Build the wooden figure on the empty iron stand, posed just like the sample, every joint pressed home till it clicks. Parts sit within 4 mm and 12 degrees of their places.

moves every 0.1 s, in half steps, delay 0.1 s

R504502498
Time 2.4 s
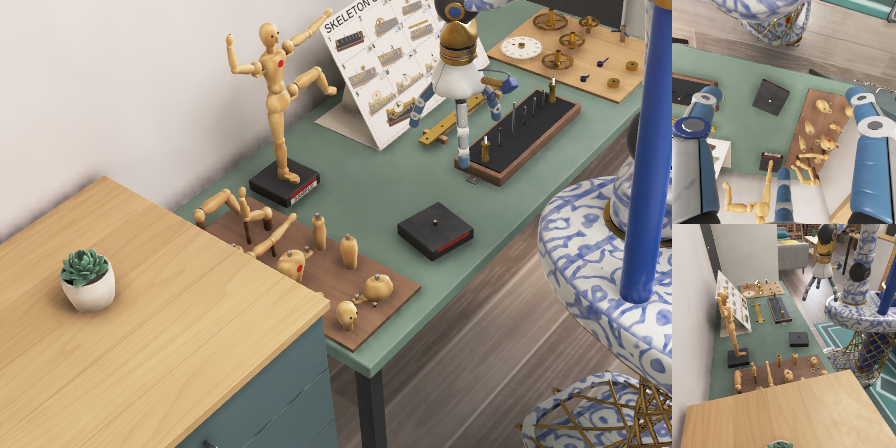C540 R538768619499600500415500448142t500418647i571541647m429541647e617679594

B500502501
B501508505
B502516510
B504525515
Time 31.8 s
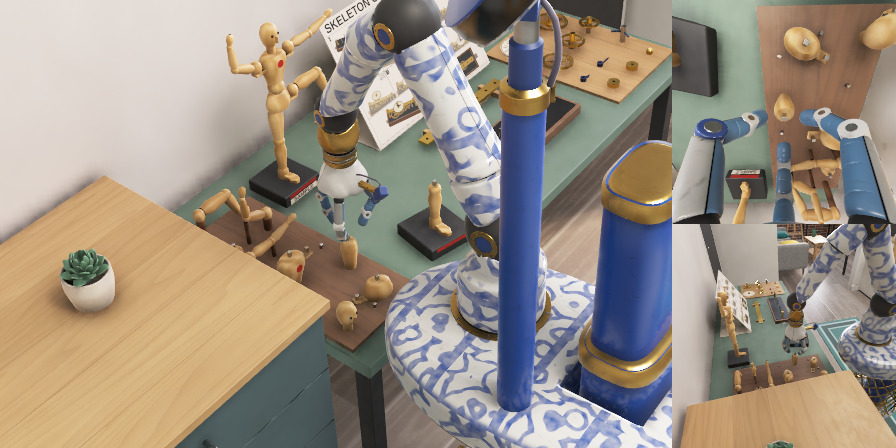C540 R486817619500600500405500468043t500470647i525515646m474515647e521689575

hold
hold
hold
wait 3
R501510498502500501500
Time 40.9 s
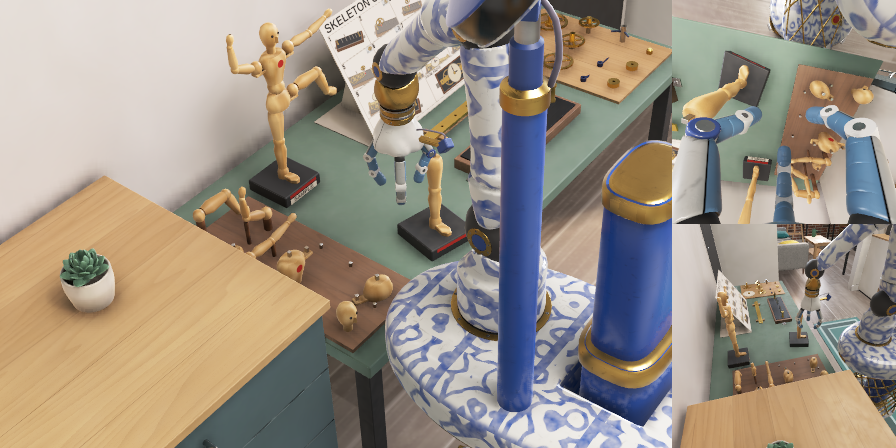C540 R509796613499600502418500443058t500463646i532519646m468519647e546679557

R444564421497458500500
R458582441499468502500
R473598461499480502500
R489596480499490502500
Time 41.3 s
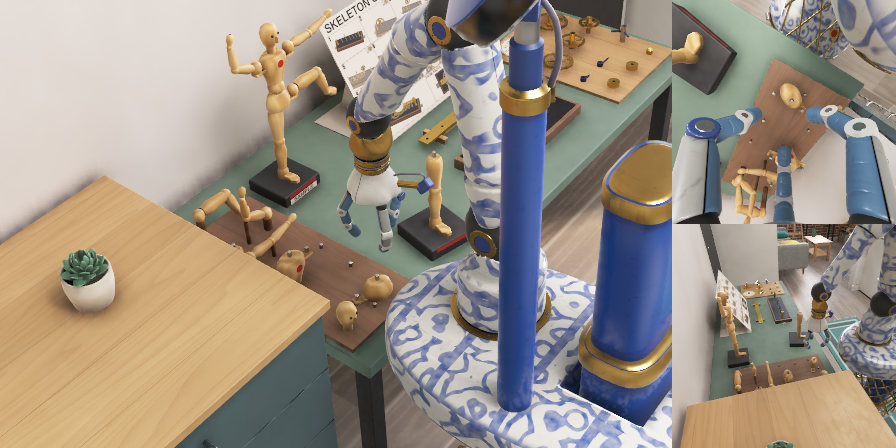C540 R500810601500600501433501426058t500463646i532519646m468519647e539680561

R497580493
R503554500
R504532501
R504514498
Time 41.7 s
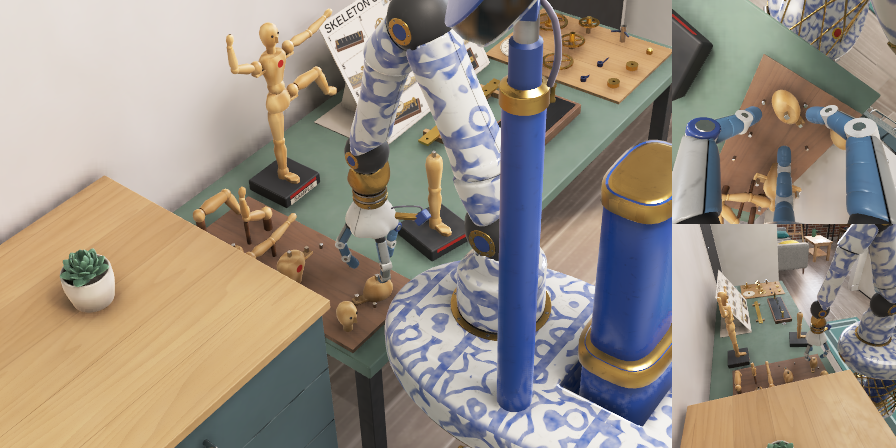C540 R498824600500600500435500424058t500463646i532519646m468519647e526686572

hold
hold
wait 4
R500514500e466520520
R500528500
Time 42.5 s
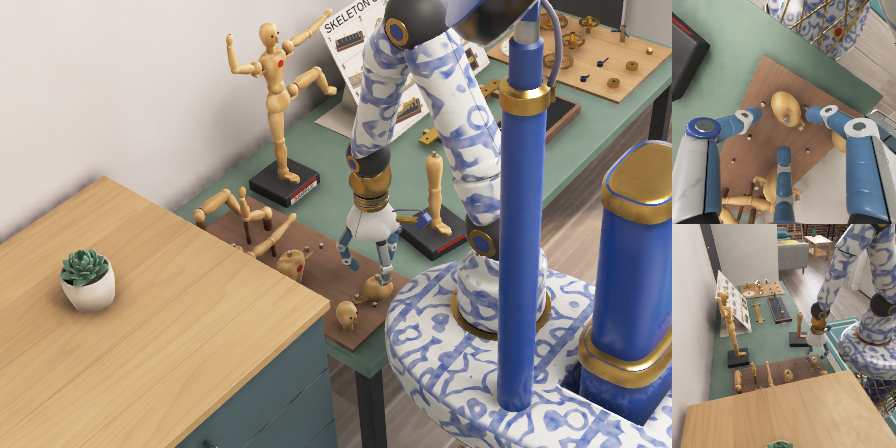C540 R499825600499600500434500425058t500463646i532519646m468519647e524687574

R501544498
R504550498
R503546500
R503534500500500500500
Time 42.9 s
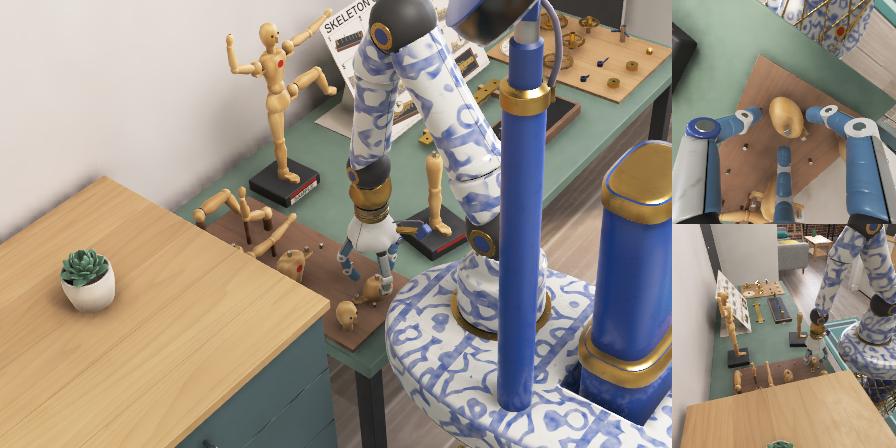C540 R499835600499600500434500424058t500463646i532519646m468519647e517693581

R502520497
R502508497
hold
hold
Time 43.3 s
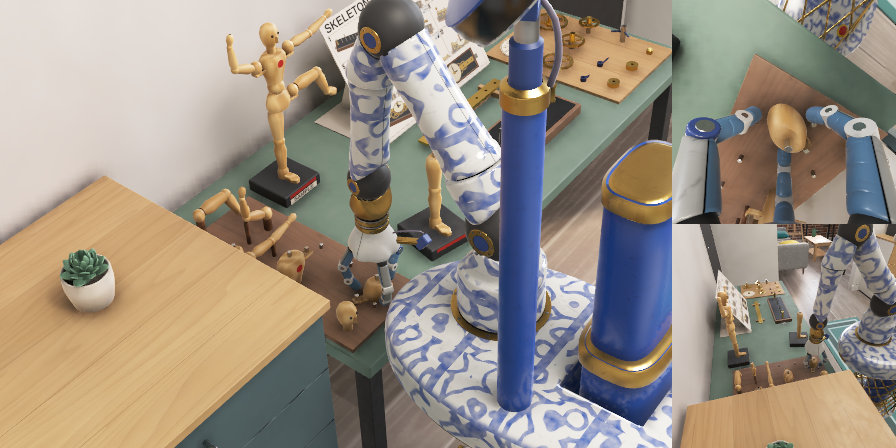C540 R499838600500600500434500424058t500463646i532519646m468519647e515695583

Rt500505500i496497500m505497500
Rt500511500i491495500m509494500
Rt500503499i497498499m504498499
Rt500508498i490494497m510494497
Rt500499500i501500500m503498500
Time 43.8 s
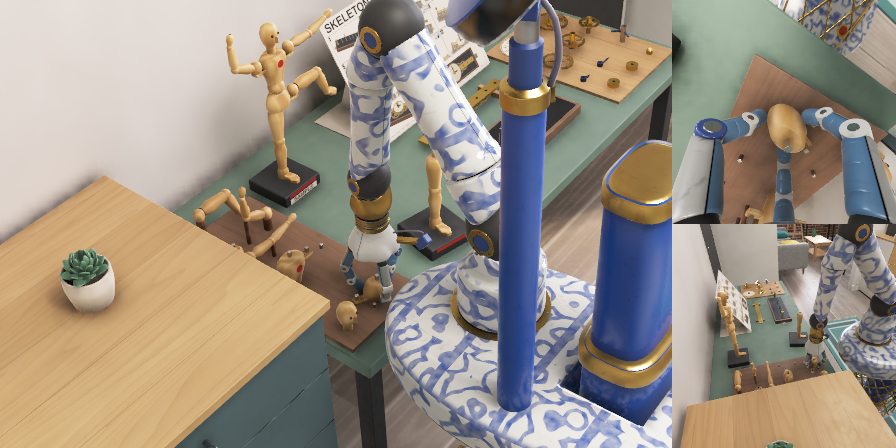C540 R499838600500600500434500424044t500470646i527516646m474515647e515695583

Rt500503499i496498499m504497499
Rt500509497i489494496m511494496
Rt500516494i480489491m518490491
R503496500i480489491m518491492
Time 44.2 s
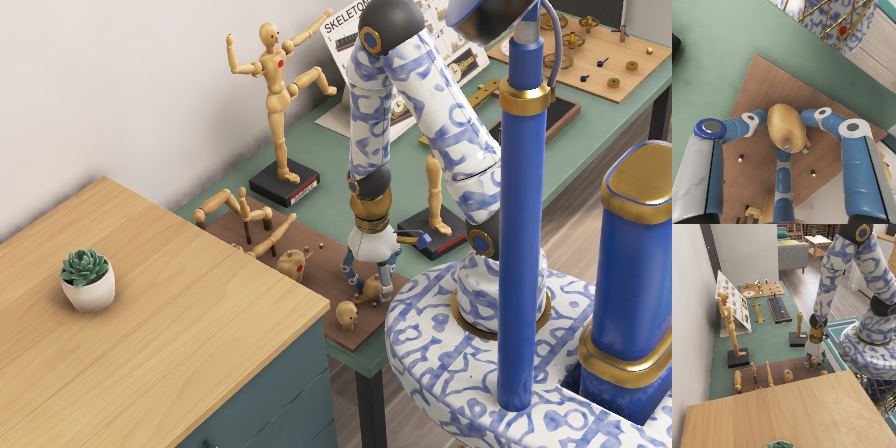C540 R498838600500600500434500424041t500471645i526515646m477513646e515695583

R501486498
R502468497i480488491m516494493
R504448498t500510496i480486490m516497494
R503422500
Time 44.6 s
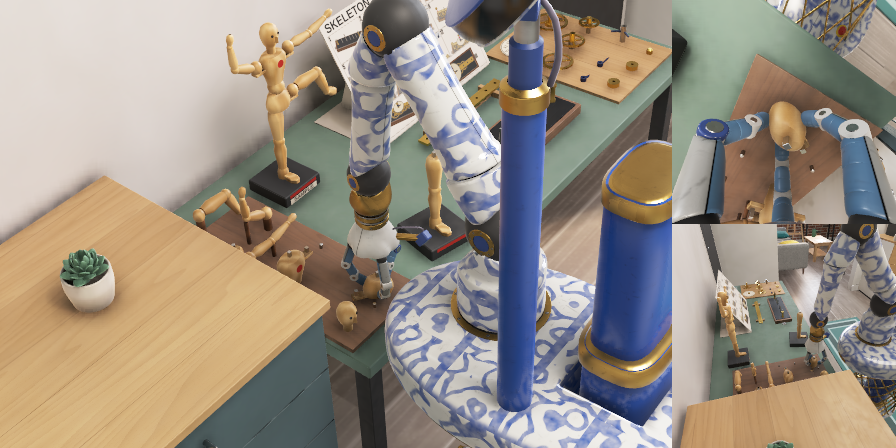C540 R499833600500600500435500424036t500475645i525515646m479509644e520690577

R502396501
R507386507500516500500i480487491m516498494
R518388520498542499500
R528406532498570499500
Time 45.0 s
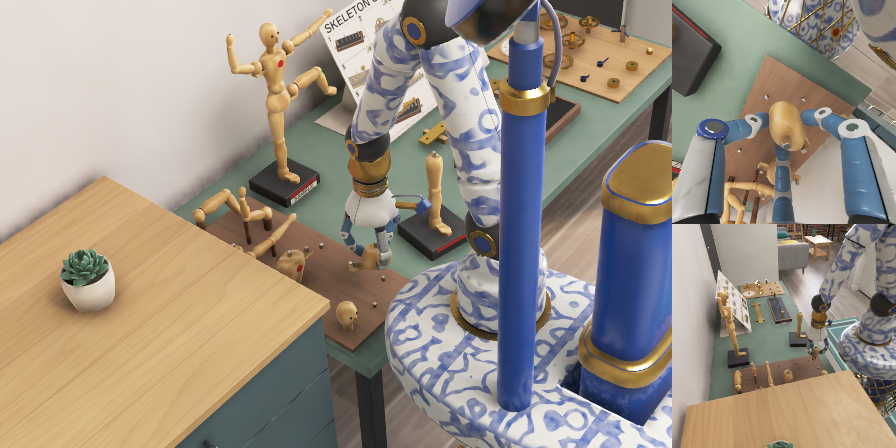C540 R499814600499600501432500427036t500475645i526515646m479510644e533682565

R538430544498592499500i479487490m516499494
R541450549498604499500
R543460550500608497500
R543464550501606498500
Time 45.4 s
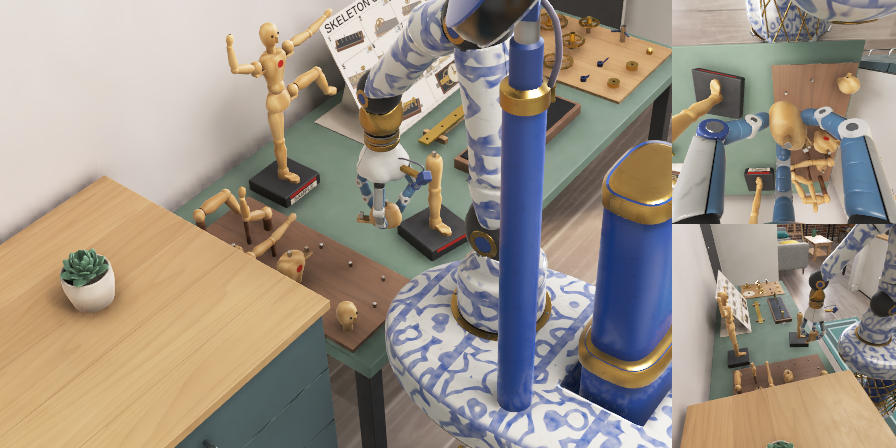C540 R507797610499600500401499489036t500475644i527514646m480511644e545679557

R544466548501606498500
R544466548500606500500
R541466549500606500500i479488490m516499494
R541464549500604500500
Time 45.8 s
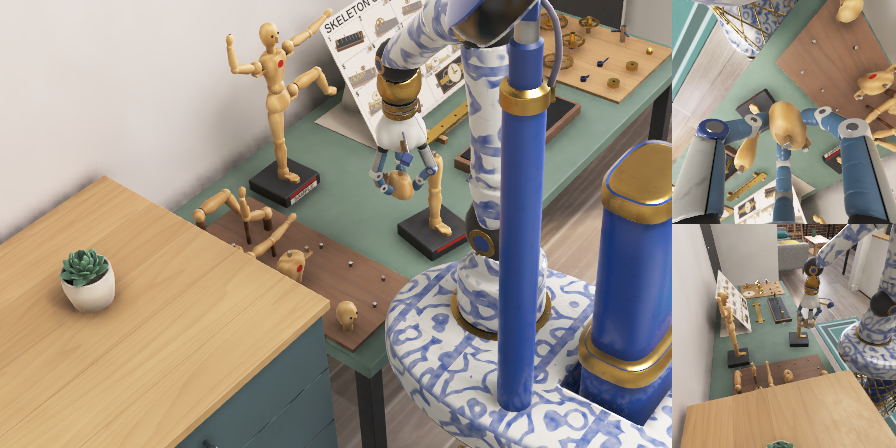C540 R515790621499600500421499561036t500475644i527514646m480511644e547679557

R542466547498604499500
R544466548498606499500
R544466548501606498500t501509497m515499494
R542470547501602498500
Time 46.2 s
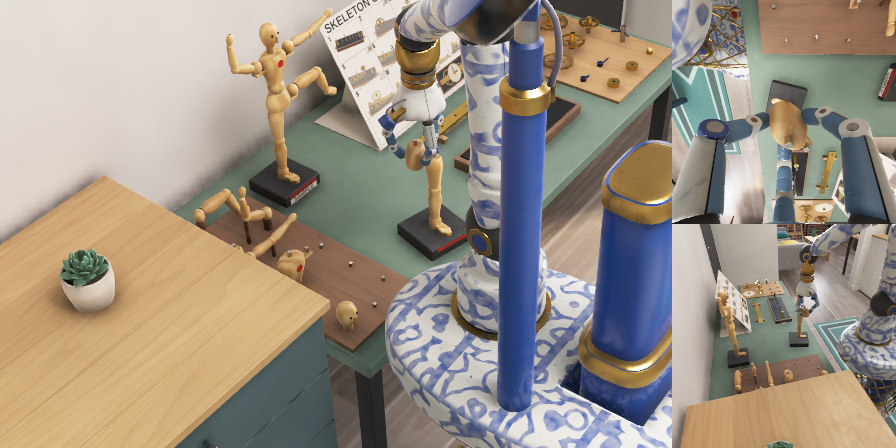C540 R524782631499600500486500599036t500475644i527514646m481512644e547679560

R539476545501598498500
R532496535500578500500
R517522517500544500500
R508532503
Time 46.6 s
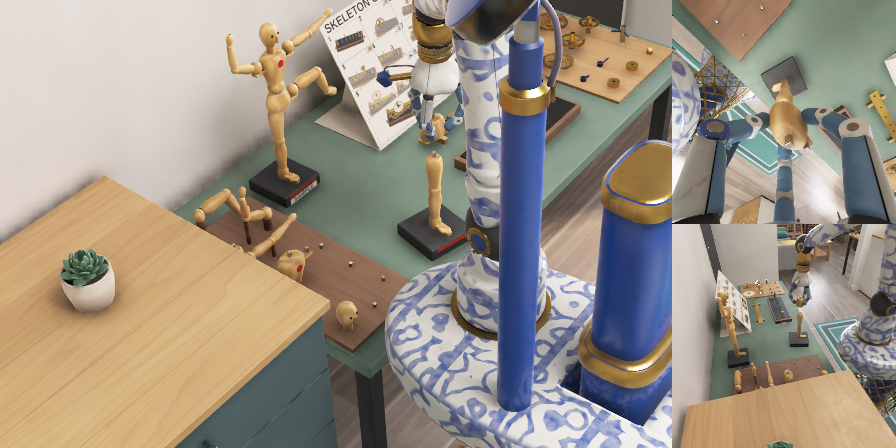C540 R530779639499600500543501590036t500476645i528515646m481512644e545680563

R503526500501504498500t501508497i477488489m514499495
R504514498
hold
R502502497502498501500
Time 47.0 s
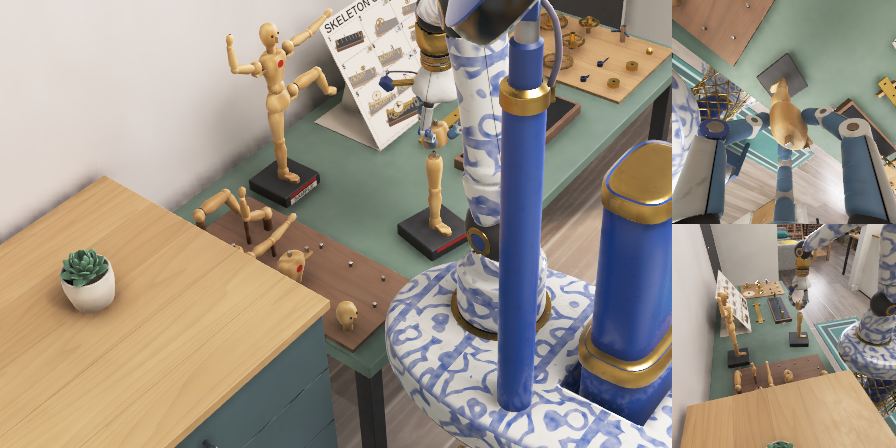C540 R531784640500600500549500587036t500476645i527515646m481512645e543681566

Rt501507498i477488489m514500495
hold
hold
hold
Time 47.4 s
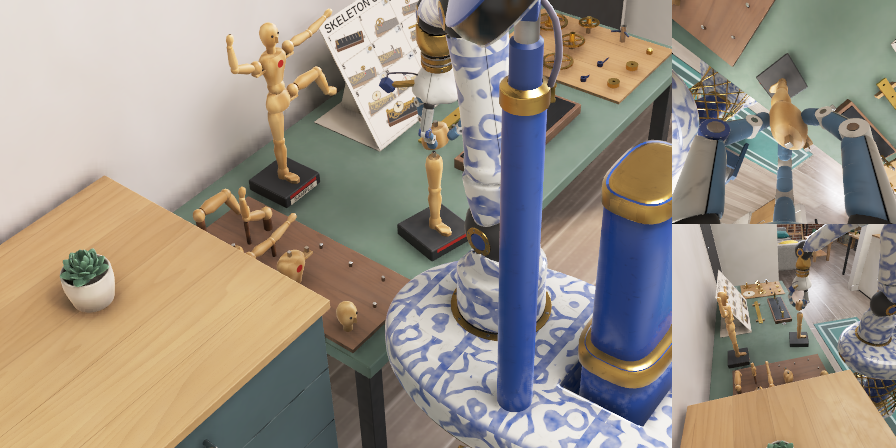C540 R531784640499600501549500587036t500475645i527515646m481512645e543681566

hold
R504502498498500499500e467510526
R508506496497500500500
R508510496496498499500
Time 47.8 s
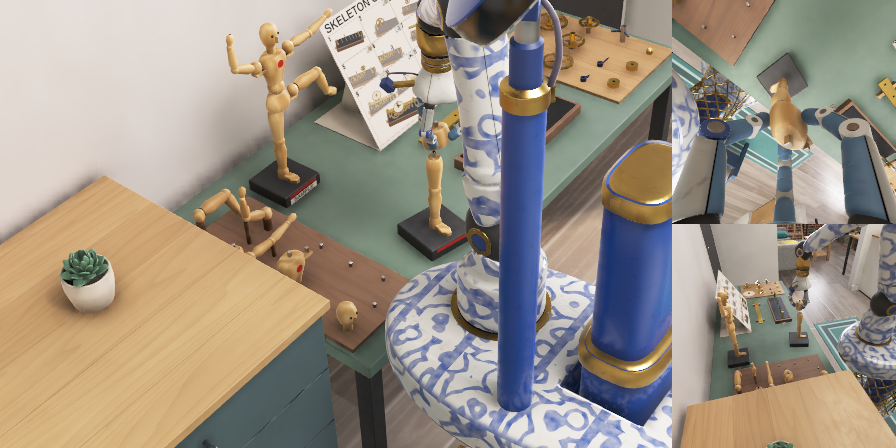C540 R531784640499600499549501587036t500475645i527515646m481512645e542681566

R509512494
R505512496t501507497i476489488
R504512498
R504510498
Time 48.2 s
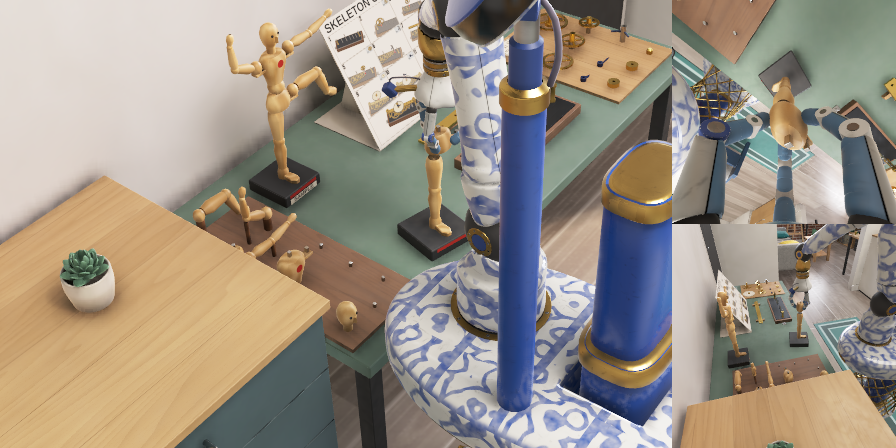C540 R532787639500600498548502588036t500475645i527515646m481512645e541681567

R504508498
R502504497500500500500
R501502498
hold
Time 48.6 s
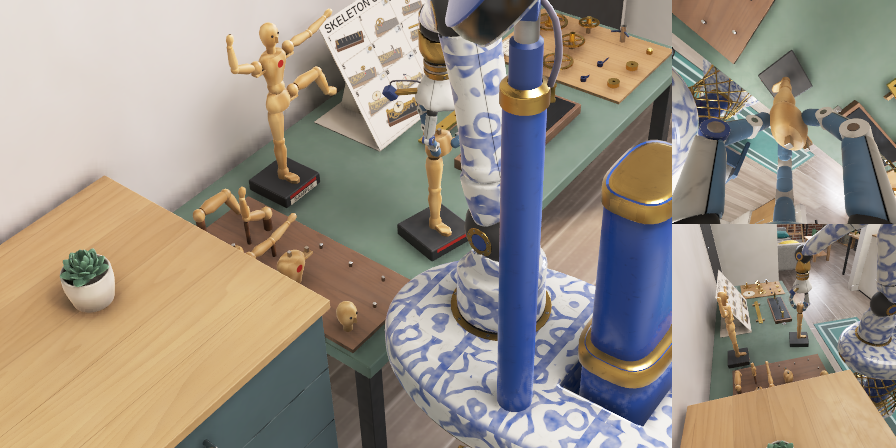C540 R532788639500600498548502588036t500476645i527515646m481513645e541682568

hold
R504508498t501510496i467483480m518498492
R504516498t501517492i460479471m527492486
R503520500500498500500t501518492i459478470m528491485
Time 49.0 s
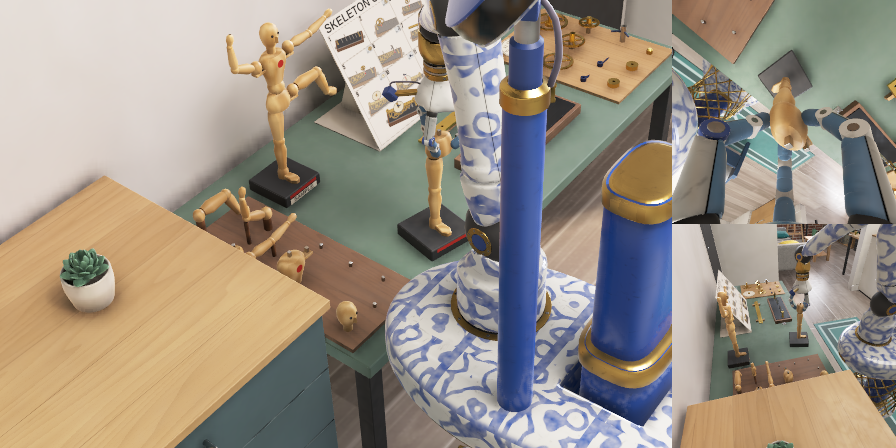C540 R532790639500600498548502588036t500476645i526515645m480512645e540682569

R503518500t501518491i461479471
R502516497t501518492i464481477
Rt500521489i467480480m528483481
R501504498
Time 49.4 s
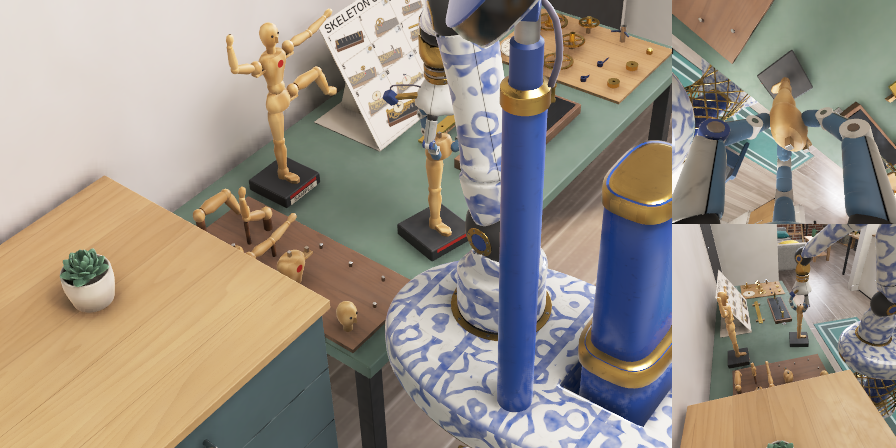C540 R532790639500600498547502588035t500476644i526515645m480512644e540682570

R503494500
R504494498
R504494498t500521489i466480479m527491483
Rm527493484
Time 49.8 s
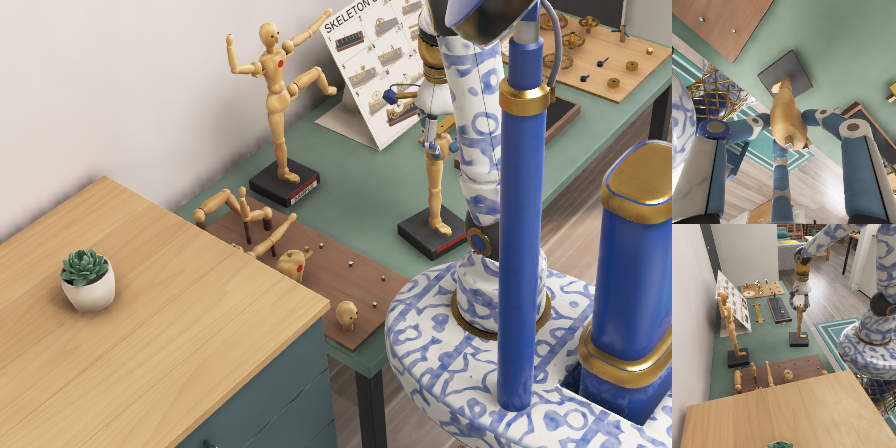C540 R532790639500600498547502588033t500477644i526515646m481505644e540682569

hold
Ri466479478m528494483
hold
Rt500516493i473483486m520492489
R503498500t500506498i490494497m508498497
Rt500499500i500501500m499500500
Rt500499500i501501500m499501500
Rt500499499i501501499m498502500
Rt500498499i501501499m498502500
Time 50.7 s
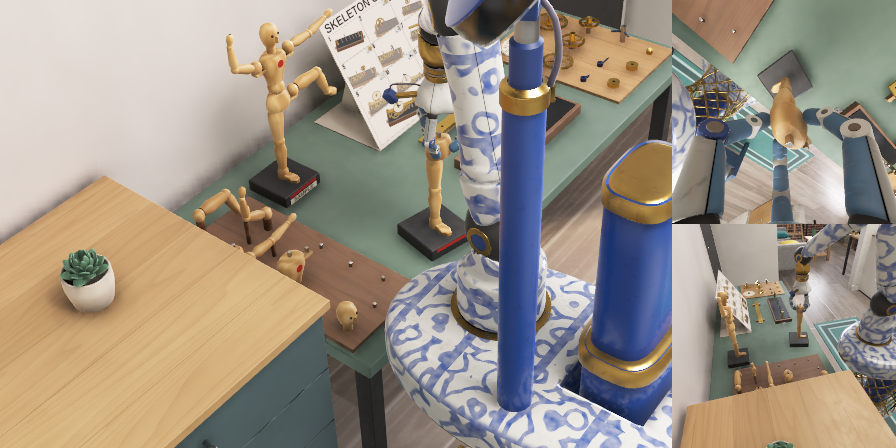C540 R532789639500600498547502588038t500474644i529517646m480506644e540682569

R502502497t500494500i504503500m493506501
Rt500491502i505502501m491508502
Rt500492502i503501501m492509502
Rt500495502i500499501
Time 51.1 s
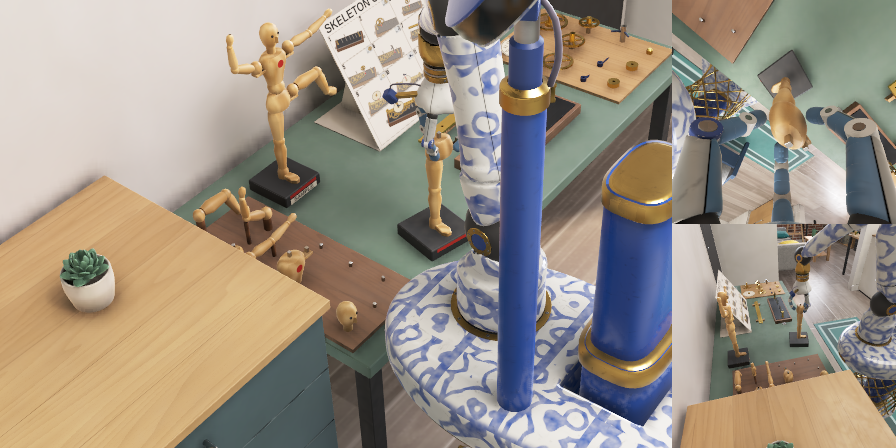C540 R532790639500600498547502588050t500467645i532519646m473512645e540682569

R503498500t500497501i499500500m496505501
R503482500
R502462497
R502426497
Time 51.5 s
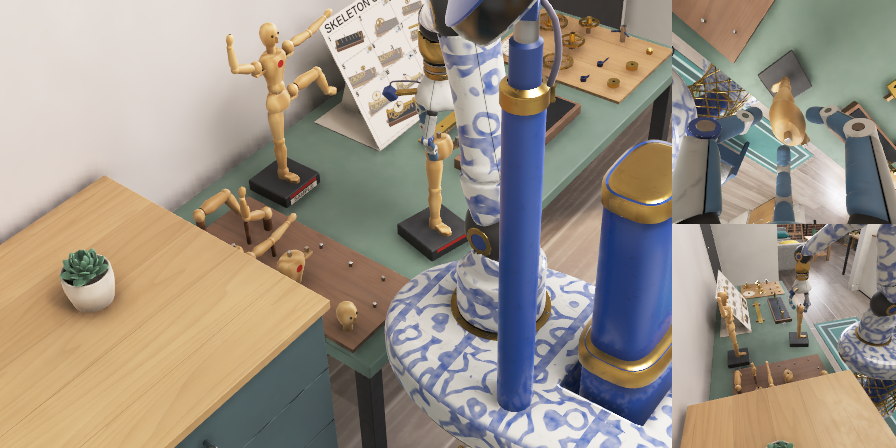C540 R532787639500600498547502588057t500464646i531519647m469518646e540682569

R494404498499498502500
R460416501500486503500i501500500
R421448500502474504500
R394492501504466505500
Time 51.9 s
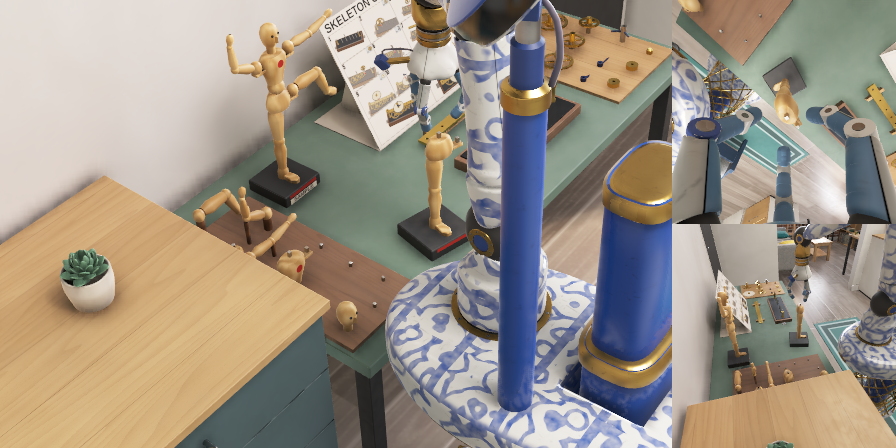C540 R527770639498600499541502591057t500463646i532519647m468518646e546680562

R384524501503462507500
R378540502504460508500
R377544501505458506500
R380544500507458507500
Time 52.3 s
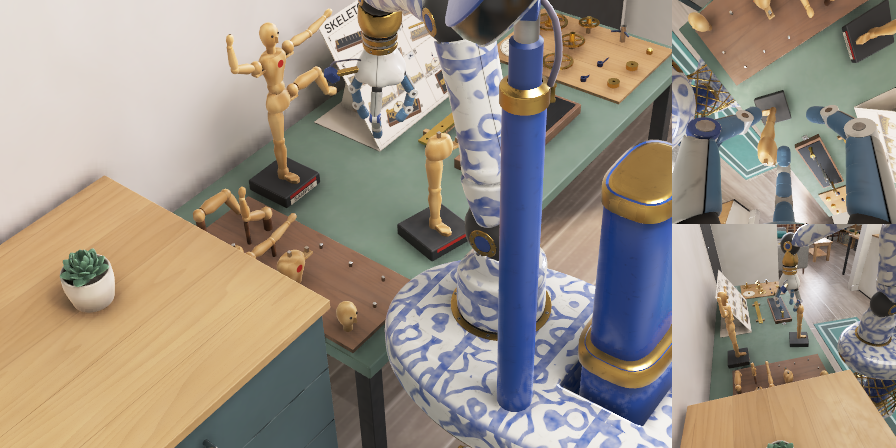C540 R502775640495600500515501599058t500463646i532519647m468518646e538681565

R378544502506460509500
R378544502507460507500
R377544501509460509500
R377544501509460509500
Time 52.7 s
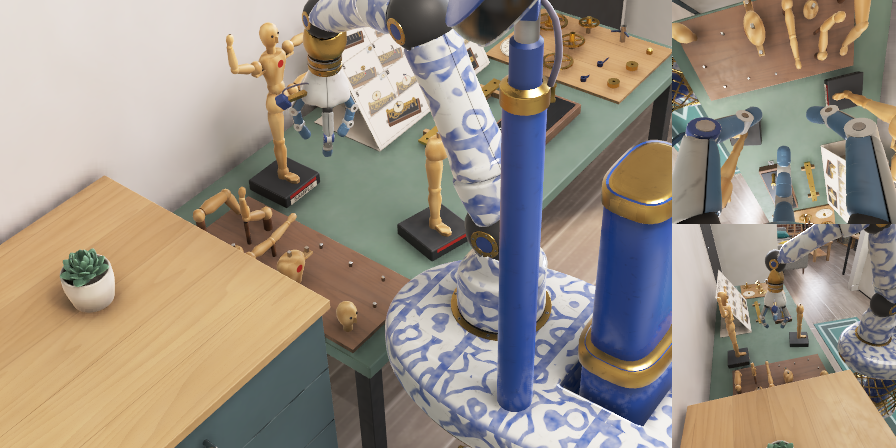C540 R476783641491600502485497599058t500463646i532519647m468518646e526686572

R378544502509460509500
R378544502510460507500
R380544500510460507500
R380544503513460506500
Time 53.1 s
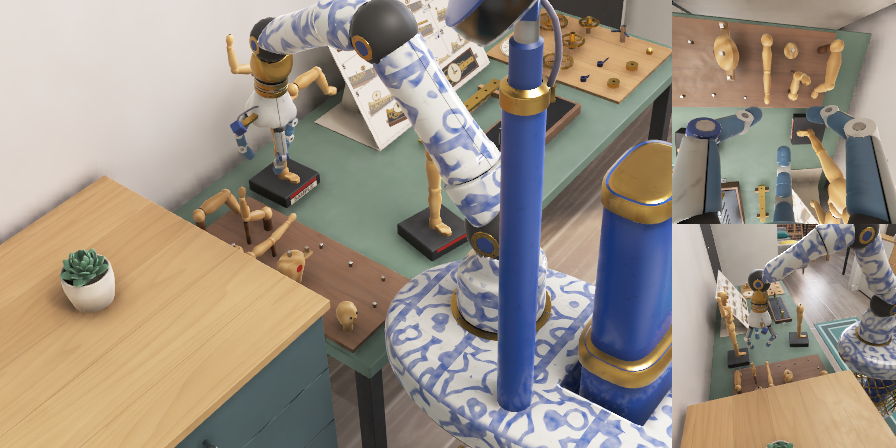C540 R447793641486599504455490589058t500463646i532519647m468518646e509697580

R380544503513460506500
R380546500513460506500
R384548501510462507500
R411556501508470506500
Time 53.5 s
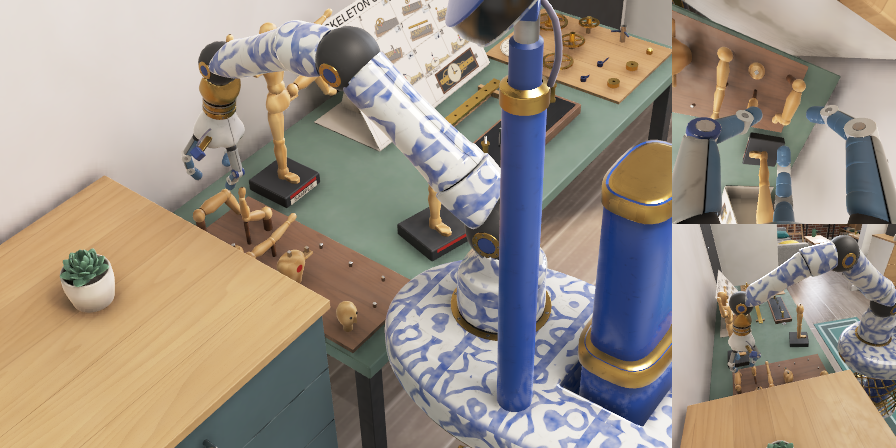C540 R421802642482598507433482572058t500463646i532519647m468518646e495712586

R441562500507480505500
R474550499505490503500
R494534498
R504518498
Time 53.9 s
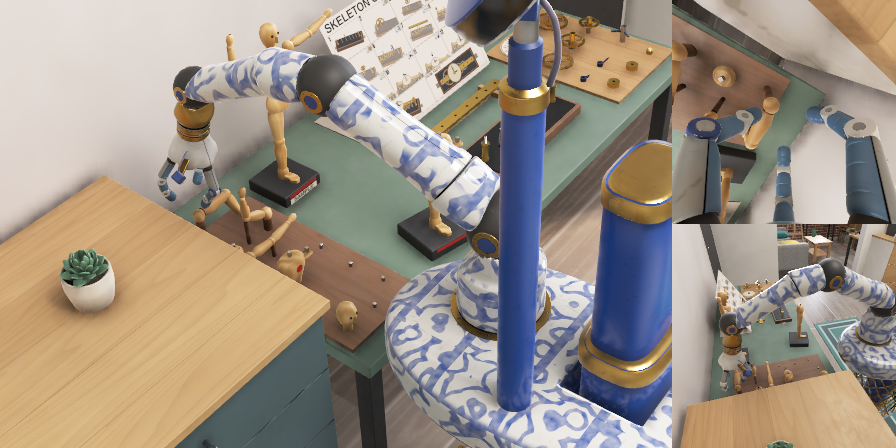C540 R413812642480598508426480565058t500463646i532519647m468518646e490722588

hold
hold
hold
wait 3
R503506495502498501500
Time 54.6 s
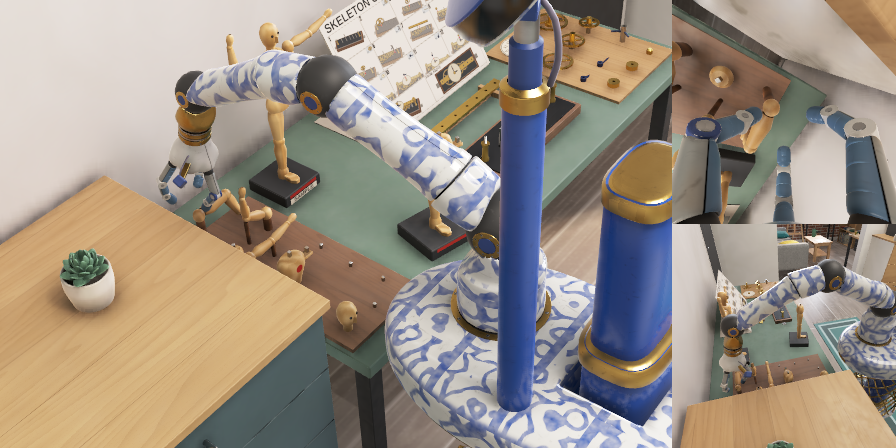C540 R413813642479598508427479565058t500463646i532519647m468518646e490722588

R505514493
R505526493
R503536495502500501500
R503532495
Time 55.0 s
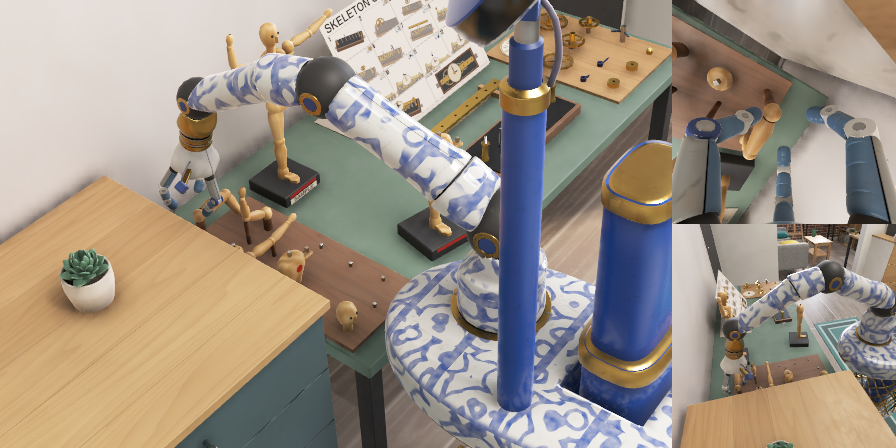C540 R413816642479597509426478564058t500463646i532519647m468518646e489722588

R505522496
R505510496
hold
hold
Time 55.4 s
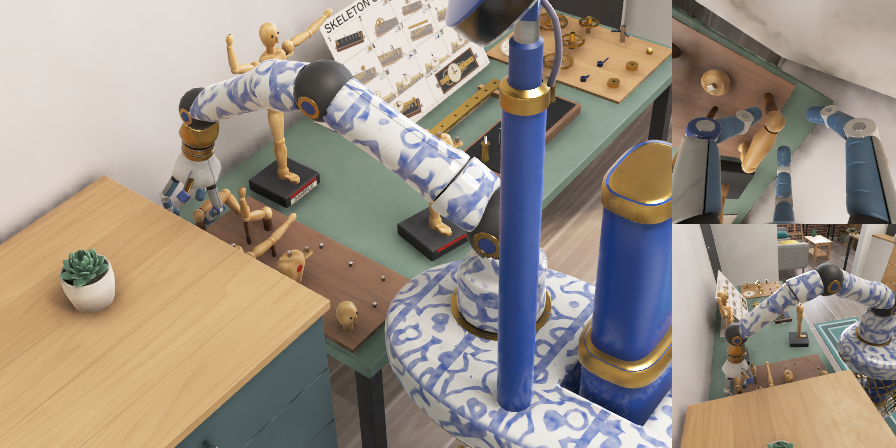C540 R413821642479597509426478564058t500463646i532519647m468518646e489724589

hold
Rt500505500i496497500m504498500
R504500498
Rt500505500i496497500
Rt500505500i495498500m504498500
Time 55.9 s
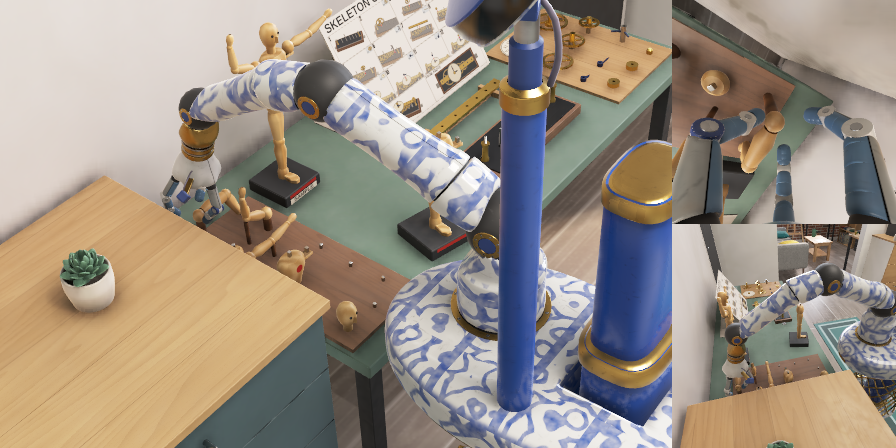C540 R412820642479597509426478564050t500468646i529516647m471517646e489724588

Rt500505500i495498500m504498500
Rt500499500i495498500
Rt500499500i496497500m504498500
Ri496497500
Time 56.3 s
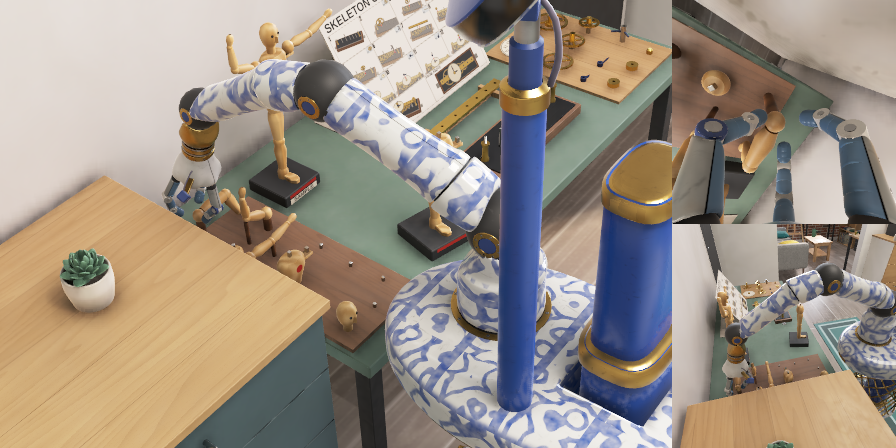C540 R413820642479597509426478564042t500468647i524514647m475514646e489724589

Ri496497500m503498500
Ri495498500m504498500
Ri495498500
Ri495498500m504498500
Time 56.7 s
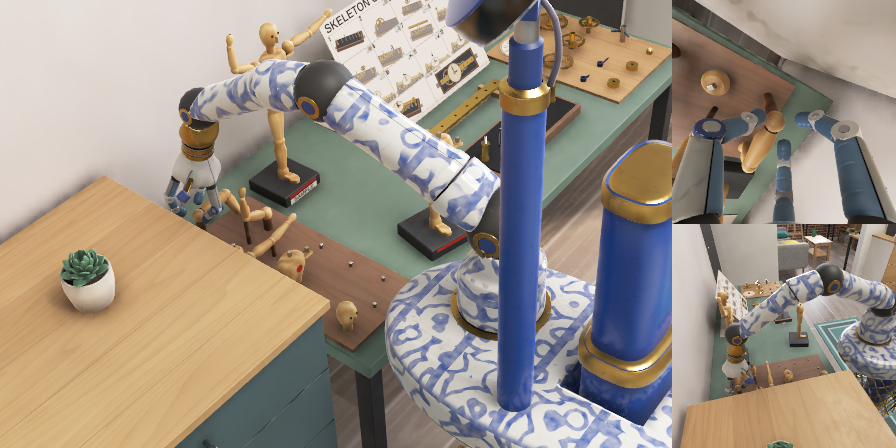C540 R413820642479597509426478564036t500468647i519511647m479512646e489724589

Ri496497500m504498500
Ri496497500m503498501
Ri495497500m504498500
Ri495497500m504497500
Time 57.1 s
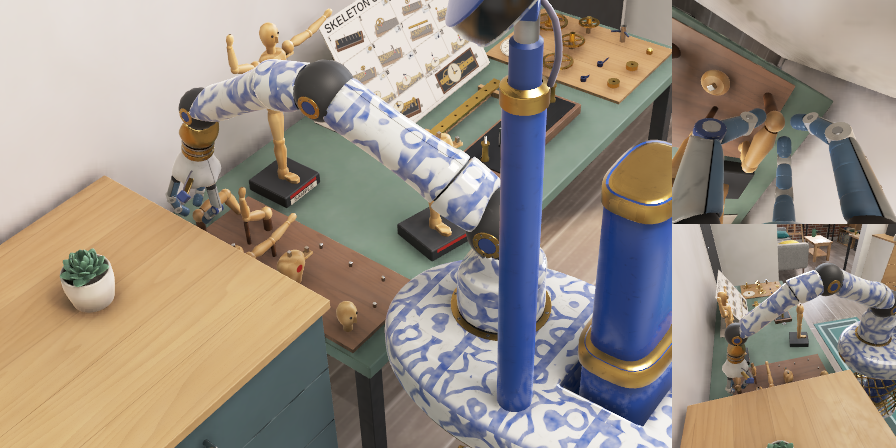C540 R413820642479597509426478564029t500468647i514508647m483510647e489724589

Ri495497500m505497500
Ri495497500m504497500
Ri495497500m504497500
Ri495497500m505497500
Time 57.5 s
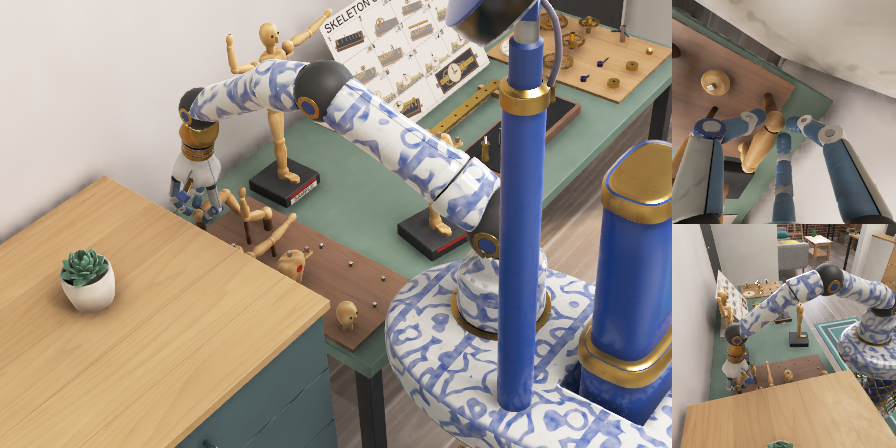C540 R413820642479597509426478564022t500468647i509505647m487507647e489724589

Ri495497500m505497500
Ri499499499m505497500
Rm505497500
Rt500505499i493495496m505497497
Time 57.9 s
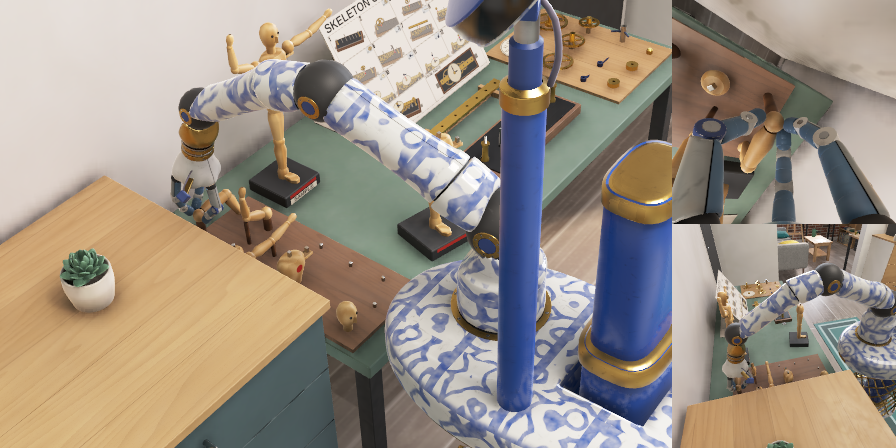C540 R412820642479597509426478564017t500468647i507504648m493504647e489724589

Rt500513496i482490489m514492490
Rt500517494i477487485m518490486
Rt500517494i479488485
Rm518491487
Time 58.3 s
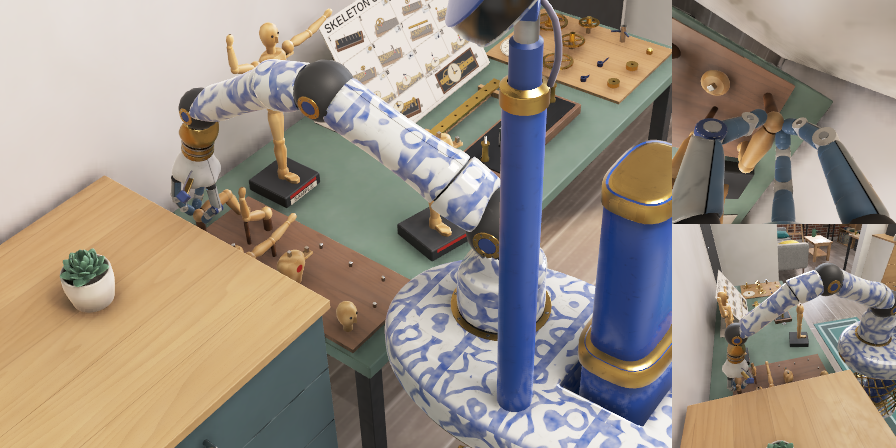C540 R412820642479597509426478564013t500470647i505503647m494502646e489724589

hold
hold
R504490498
R504476498
R504456498
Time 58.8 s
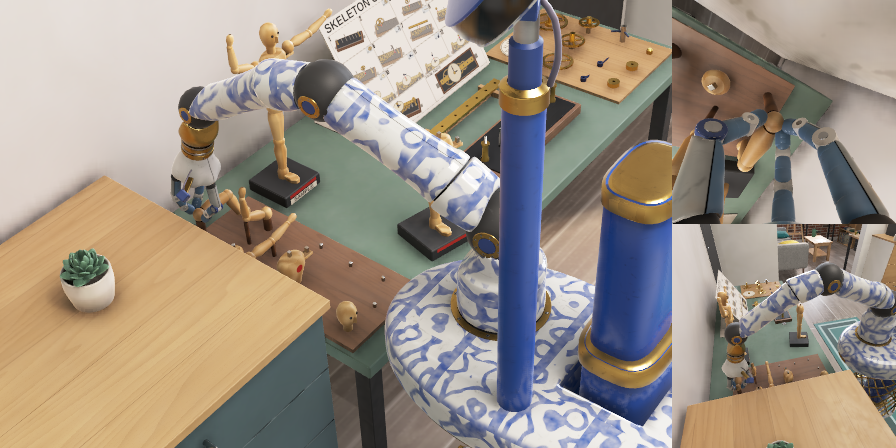C540 R413819642479597509426478564012t500470647i504503647m494502646e489724588

R507436497
R514412498i480488485
R530396499
R563410501501504498500t500517493i479487484m520491486
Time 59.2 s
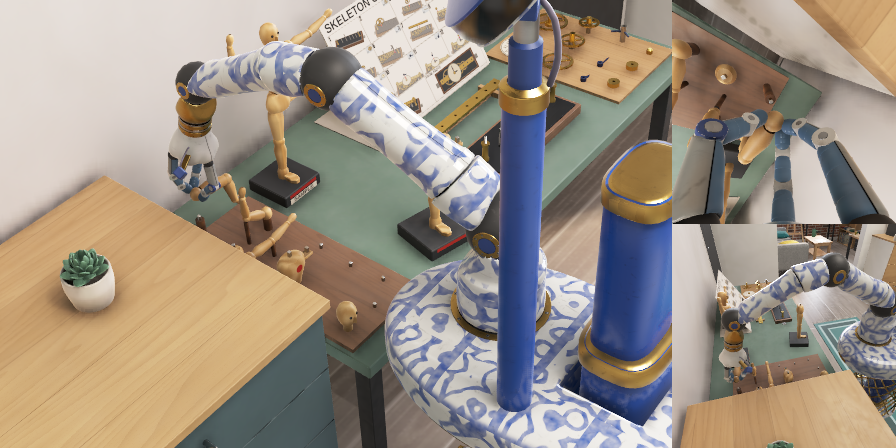C540 R414804642478597509426477564012t500470647i504503647m493502646e492718587

R598436501501506498500t500519492i476486482m522489484
R616458502498508499500t500521491i474485479m524488481
R625468503498508499500t500522491i473484478m525487480e548458495
R627472504498508499500e546464494
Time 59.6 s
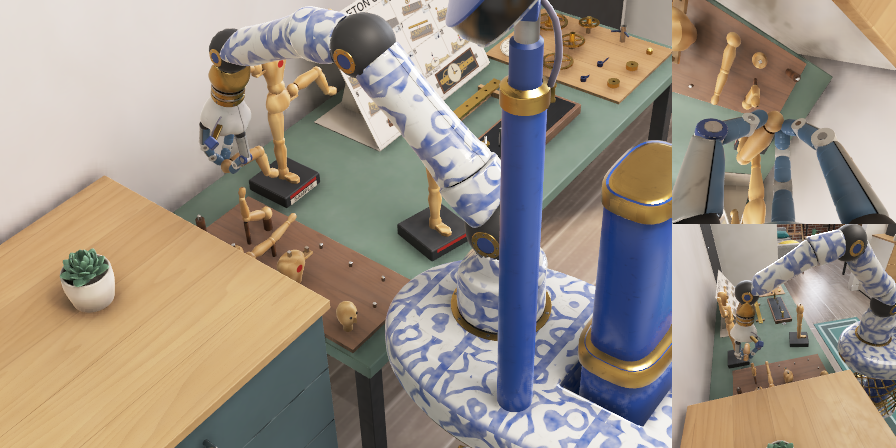C540 R437791643479597511430477567011t500471646i503503647m493502646e508698581

R628472503500506497500
R627472504500506497500
R627474504500508497500
R627474504498508499500
